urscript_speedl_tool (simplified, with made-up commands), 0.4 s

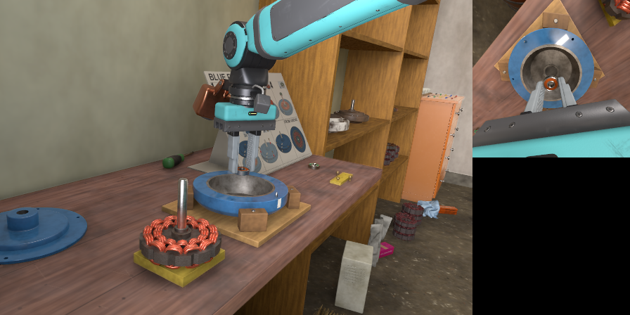R 26 201 697, 0 100 0, -87 0 -49, 29. Camera 297, 2 26 97, 100 -7 0

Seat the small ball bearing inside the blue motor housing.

speedl(in_tool([0.000, -0.001, 0.029, 0.00, 0.00, 0.00]), a=5)
rq_move(255)
